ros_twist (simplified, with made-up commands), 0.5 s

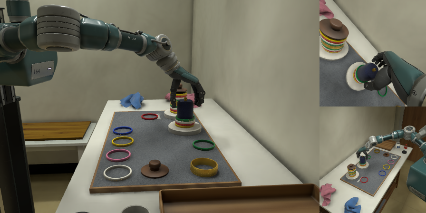R 649 44 117, 2 -2 -100, 85 52 1, 74, tips 15 3 124, 21 92 125, 4 92 125, -12 86 122, -28 89 109. Camera 760 -872 361, -21 94 -27, 98 22 0

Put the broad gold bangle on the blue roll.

twist: {linear: {x: 0.046, y: -0.156, z: 0.038}, angular: {x: 0.01, y: 0.00, z: -0.23}}
gripper: {position: 0.084}
thumb: {thumb_x: 0.000, thumb_y: -0.003, thumb_z: 0.000}
index: {index_x: 0.000, index_y: 0.003, index_z: 0.000}
middle: {middle_x: 0.000, middle_y: 0.002, middle_z: 0.000}
ring: {ring_x: 0.000, ring_y: 0.012, ring_z: 0.000}
little: {little_x: 0.000, little_y: 0.010, little_z: -0.005}
